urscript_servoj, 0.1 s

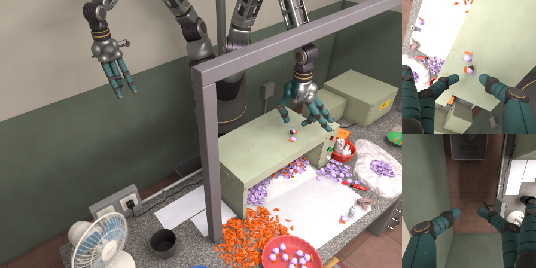R joints -29 30 -7 90 -16 69 -60, 652 1 566, 0 0 -100, 0 100 0, 49, tips 0 -40 232, 37 159 211, 0 37 234, -37 159 211. L joints 52 -8 -42 135 -8 31 31, -9 623 371, 0 1 -100, 50 -87 0, 56, tips 0 44 232, 37 -160 211, 0 -41 235, -37 -160 211. Torso joints 237. Camera 1003 1372 1293, -40 -66 -63, -82 57 -7
servoj([-0.5122, 0.5258, -0.1138, 1.5664, -0.2821, 1.2087, -1.0395]) # right
rq_move(193) # right
set_thumb([0.000, -0.040, 0.232]) # right
set_index([0.037, 0.159, 0.211]) # right
set_middle([0.000, 0.037, 0.234]) # right
set_ring([-0.037, 0.159, 0.211]) # right
servoj([0.9029, -0.1482, -0.7276, 2.3520, -0.1319, 0.5454, 0.5494]) # left
rq_move(184) # left
set_thumb([0.000, 0.044, 0.232]) # left
set_index([0.037, -0.160, 0.211]) # left
set_middle([0.000, -0.041, 0.235]) # left
set_ring([-0.037, -0.160, 0.211]) # left
set_torso([0.237])

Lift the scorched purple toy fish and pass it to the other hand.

servoj([-0.5118, 0.5268, -0.1138, 1.5652, -0.2821, 1.2093, -1.0397]) # right
set_index([0.037, 0.165, 0.206]) # right
set_middle([0.000, 0.038, 0.234]) # right
set_ring([-0.037, 0.165, 0.206]) # right
servoj([0.8966, -0.1329, -0.7381, 2.3547, -0.1159, 0.5298, 0.5349]) # left
set_thumb([0.000, 0.043, 0.232]) # left
set_index([0.037, -0.166, 0.204]) # left
set_middle([0.000, -0.040, 0.234]) # left
set_ring([-0.037, -0.166, 0.204]) # left
